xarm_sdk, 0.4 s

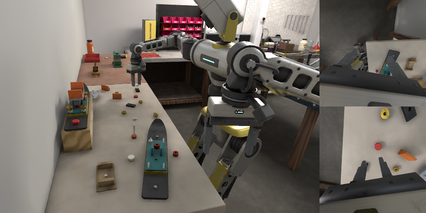R 247 -494 78, 0 0 -100, 94 34 1, 36. L 333 391 217, 0 0 -100, 90 -43 0, 88. Base. Camera 663 697 514, -40 -81 -42, -91 42 3
right.set_servo_cartesian([247.0, -493.9, 77.8, 179.7, 0.0, 110.1])
right.set_gripper_position(275)
left.set_servo_cartesian([333.3, 391.2, 217.1, -179.8, -0.2, 64.5])
left.set_gripper_position(680)
base.move(0.0, 0.0, 0.0)

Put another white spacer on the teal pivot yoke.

right.set_servo_cartesian([204.2, -593.1, 74.4, 180.0, 0.0, 87.2])
left.set_servo_cartesian([333.6, 391.2, 217.3, -179.8, -0.2, 64.5])
